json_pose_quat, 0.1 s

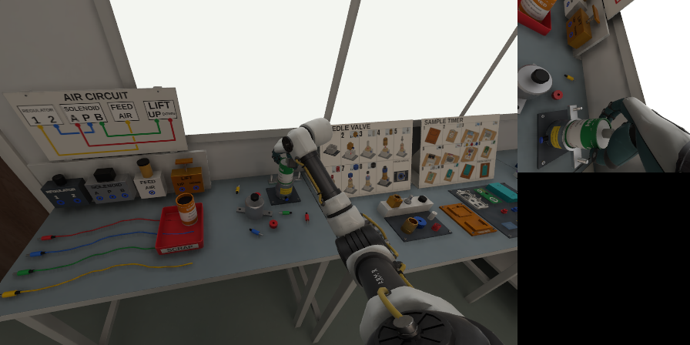R 570 -499 167, 15 -37 -92, 94 35 1, 49, tips 16 13 124, 24 77 125, 7 77 125, -10 43 56, -22 42 51. Base. Head -33 35. Camera 96 -53 624, 65 -44 -62, -54 -84 3
{"arm": {"position": [0.570, -0.499, 0.167], "rotation": [0.169, 0.558, 0.804, -0.114], "gripper": 0.049, "thumb": [0.016, 0.013, 0.124], "index": [0.024, 0.077, 0.125], "middle": [0.007, 0.077, 0.125], "ring": [-0.010, 0.043, 0.056], "little": [-0.022, 0.042, 0.051]}, "base": [0.000, 0.000, 0.000], "head": [-0.574, 0.613]}

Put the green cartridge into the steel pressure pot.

{"arm": {"position": [0.570, -0.499, 0.144], "rotation": [0.170, 0.558, 0.804, -0.114], "gripper": 0.034, "thumb": [0.017, 0.036, 0.120], "index": [0.023, 0.065, 0.123], "middle": [0.006, 0.065, 0.122], "ring": [-0.010, 0.043, 0.055]}}
